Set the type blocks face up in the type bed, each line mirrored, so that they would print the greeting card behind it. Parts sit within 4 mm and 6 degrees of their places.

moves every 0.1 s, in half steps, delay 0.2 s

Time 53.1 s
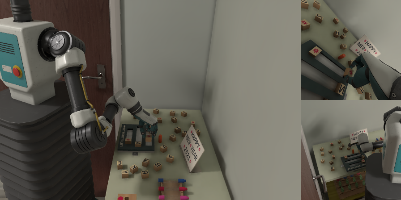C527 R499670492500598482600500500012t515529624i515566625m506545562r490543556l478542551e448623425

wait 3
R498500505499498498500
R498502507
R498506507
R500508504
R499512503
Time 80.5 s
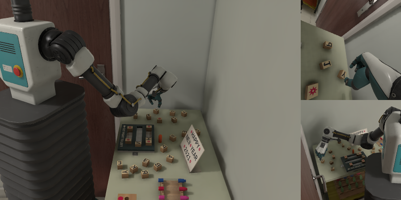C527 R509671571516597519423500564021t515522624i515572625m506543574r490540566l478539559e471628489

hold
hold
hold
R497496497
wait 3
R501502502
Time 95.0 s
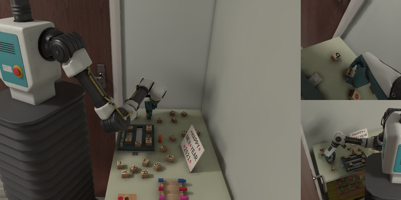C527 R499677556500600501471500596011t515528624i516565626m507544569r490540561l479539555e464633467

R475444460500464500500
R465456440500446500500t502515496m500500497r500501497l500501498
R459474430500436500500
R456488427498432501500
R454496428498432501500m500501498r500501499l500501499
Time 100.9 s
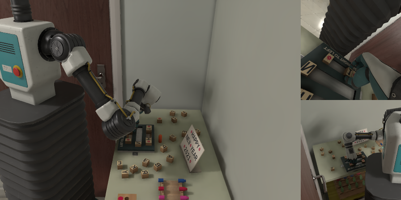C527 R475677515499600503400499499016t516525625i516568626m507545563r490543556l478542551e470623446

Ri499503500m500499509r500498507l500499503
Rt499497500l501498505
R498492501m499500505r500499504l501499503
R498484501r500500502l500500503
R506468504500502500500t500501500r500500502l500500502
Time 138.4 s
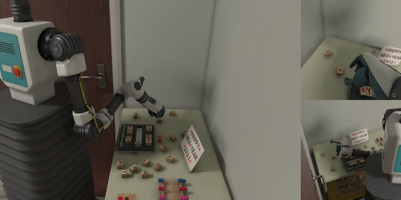C527 R513669543509594533597499475021t515522625i515572625m506543574r490540566l479539559e441642471

R567498584509514497500
R558500570507512497500
R545502558506510498500
R528506536504508499500
R514508520
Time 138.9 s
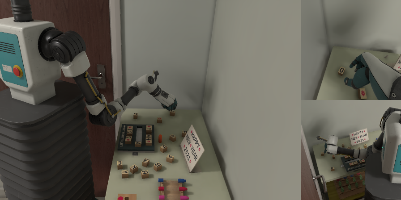C527 R530669563515591538593500464021t515522625i515572625m506543574r490540566l479539560e450638493

R505506507
R501498502502500499500
hold
hold
hold
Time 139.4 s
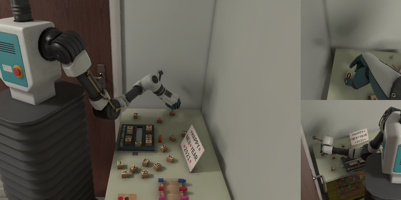C527 R534671567516591539592500461021t515522625i515572625m506543574r490540566l479539560e451636496

R497504499
R497510497
R496518495
R497524497
R497526499
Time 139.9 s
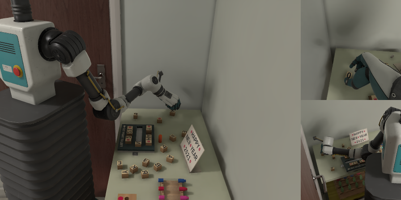C527 R534673567516591539592500461021t515522625i515572625m506543574r490540566l479539560e451637495

R497526499
R497520499
R497514499
R498504501
hold
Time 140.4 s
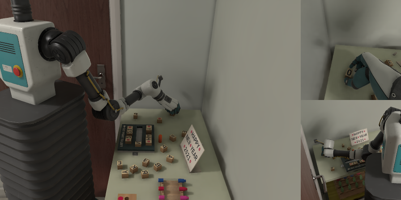C527 R534679566516591539592500462021t515522625i515572625m506543574r490540566l479539560e450637495

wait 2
Rt500506500i500495500
hold
Rt500506500i500495500
Rt500505500i500495500
Rt500505500i500495500
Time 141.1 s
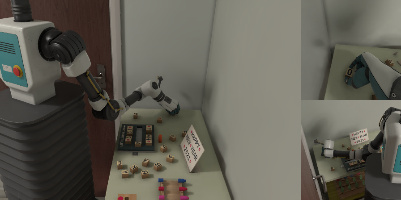C527 R534680566516591539592500461014t515527625i515568625m506543574r490540566l479539560e450637496

Rt500505499i500495499l500500499
Rt501510497i501490497m500500497r500500497l500500497
Rt501515495i502486495l501500497
R497492499m500500497
R497484499t501516496i502485496m500500497r500500497l501501497
R494470496m500500497
R490452491499498498500m500500497r500500497
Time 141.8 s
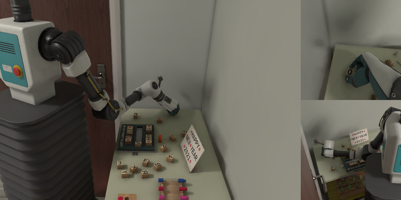C527 R534679566516591539592500461011t515529624i515566625m506543571r491540563l479539557e450637495

R476444475499496498500m500500497r499500497l500500498
R455444453500492500500
R436458432500488500500m500500497r500501497l500500498
R426474421500486500500
R420488417500484500500m500501497r500501498l500501498
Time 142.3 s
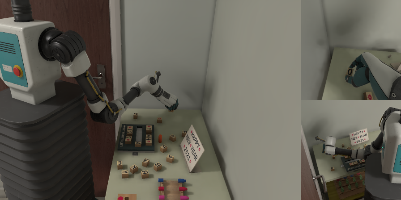C527 R528669560515591540594500465010t515529625i515566625m506543566r490540559l479540553e447640485

R417496416500484500500
R417498416500484500500
R420498417500484500500m500501499r500501499l500501499
R419498415500484500500
R420498417500484500500
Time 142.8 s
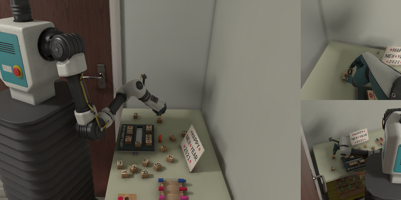C527 R509667540510591541597499477011t515529625i515566625m506544563r490541557l478541551e435642457

R420498417500484500500
R421498419500484500500
R421498419498486501500
R422498422499486503500
R429500430501486502500
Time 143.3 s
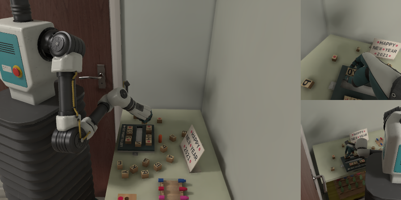C527 R489667519505591542600499491011t515529625i515566625m506545563r490542556l478542551e422631429

R443506444500488500500
R460512462500492500500
R475516479
R486512492
R496506500500498500500
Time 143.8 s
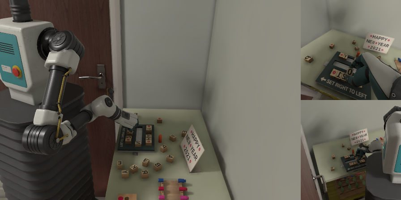C527 R475668505500591542600500500011t515529625i515566625m506545563r490542556l478542551e412617414

hold
hold
hold
R497498503
hold
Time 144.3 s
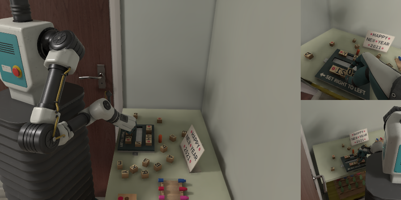C527 R475670504500590543600500501011t515529625i515566625m506545563r490542556l478542551e412616413

R500498504494502500500
R501498508482502498500
R502498510476502498500
R498502511477500500500
R498506507484500502500
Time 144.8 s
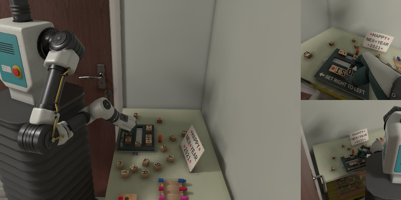C527 R475670504501593536600499500011t515529625i515566625m506545563r490542556l478542551e407622419

R498506505
R500504504
R500502506
R500502506504500499500
R499504503510500498500
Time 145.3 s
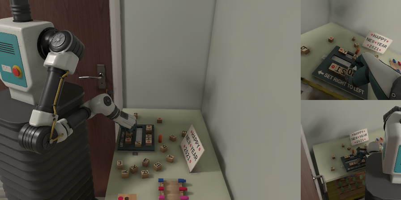C527 R475671505500596528600500500011t515529625i515566625m506545563r490542556l478542551e405625425

R497506497517500500500
R498508494522500501500
R498510494517500500500
R497510499
R499510503
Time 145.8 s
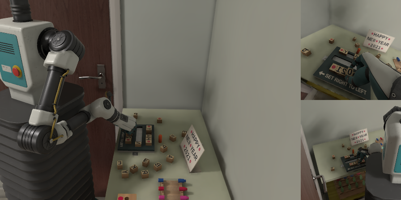C527 R475673505501592538600500500011t515529625i515566625m506545563r490542556l478542551e409620417

R498508505
R500506504
R499506503
R501508502
R499510503
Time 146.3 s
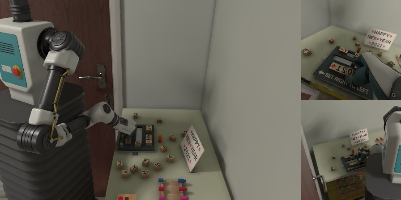C527 R475676505501592540600499500011t515529625i515566625m506545563r490542556l478542551e409620417

R499508503
hold
R499500503500500500500
hold
hold
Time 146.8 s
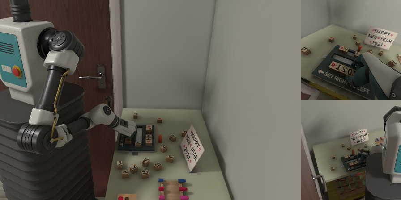C527 R475677505501591541600499500011t515530625i515566625m506545563r490542556l478542551e409620418

Rt500507498i501492498
Rt500501500i500499500
Rt500498500i500502500
Rt500495500i500504500
Rt500491500i500506500m500499503r500499502l500499501
Rt500490500m500499506r500498506l501497503
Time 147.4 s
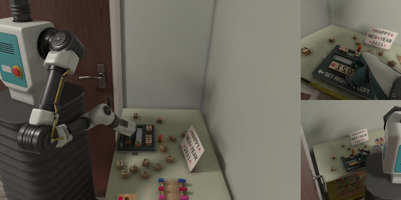C527 R475677505501591541600499500014t515529624i515570626m506545563r490542556l478542551e409620418

Rt499491500i500501500r500499505l500499504
Rt499494500m500500506l500499503
R499494503m500500506r500500502l500499505
R499486503r500500502
R500470506500496500500t499500500l501500504
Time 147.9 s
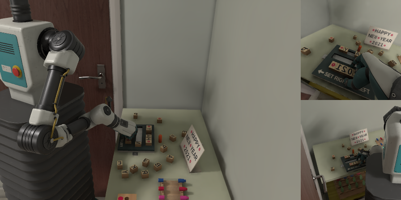C527 R475677505501591540600499500025t515519624i515573626m506544571r490541561l478540555e409620418

R501452515498490501500t500503500m500500502r500500502l501500502
R504452533493476498500r500500502
R506466557489458498500
R509484576484444497500t500502500r500500502
R510492584483438496500
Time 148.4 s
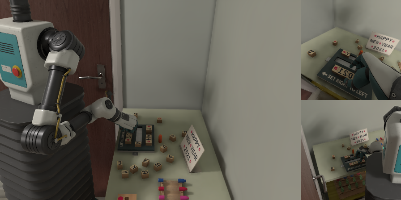C527 R475669509495593537599499514023t515520624i515573626m506544574r490540565l479539559e415621418

R511494586483436494500
R508496585484436491500
R505496583485434488500
R505496583487436488500
R505496583488436485500
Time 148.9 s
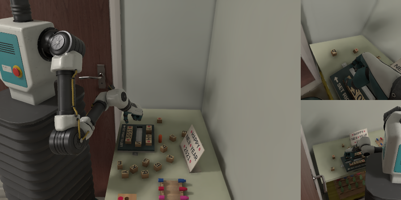C527 R477669529486597518578500563022t515522624i515573626m506544574r491540566l479539559e430633433

R505498583488434485500
R505498581490434485500
R505496581492436484500
R503498576496442484500
R503500565497450486500
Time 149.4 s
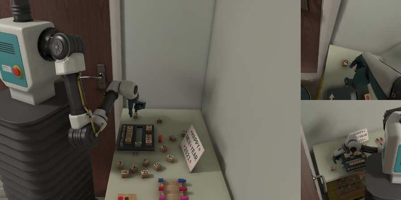C527 R479669547492600503535500594022t515522624i515573626m506544574r491540566l479539559e438641456

R500504547498462490500
R500508530499476492500
R499510515500486496500
hold
hold
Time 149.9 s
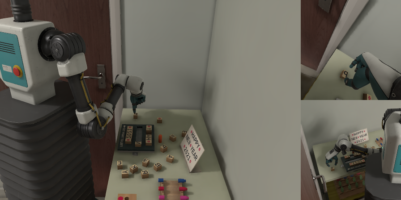C527 R480671558500600500506500600022t515522624i515573626m506544574r491540566l479539559e440643469

hold
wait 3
R499500503
hold
hold
hold
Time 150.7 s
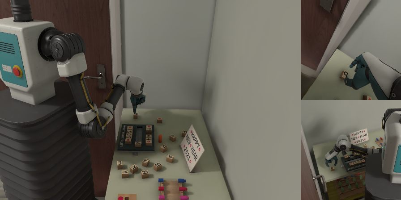C527 R480671558500600500505500600022t515522624i515573626m506544574r491540566l479539559e440642469

R498502501
R501510502
R501520502
R501524502
R498526501
R498526501
